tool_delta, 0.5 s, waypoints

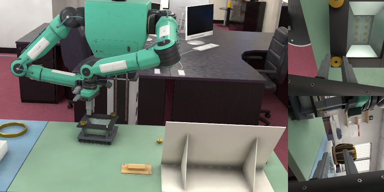R -322 680 1759, -13 0 -99, 0 -100 0, 30. L -228 705 1627, 0 100 1, -31 1 -95, 23. Base. Camera 805, 1 35 93, 100 -4 0

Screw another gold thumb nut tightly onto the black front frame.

R500500500 L501500501501501636477 B500500500
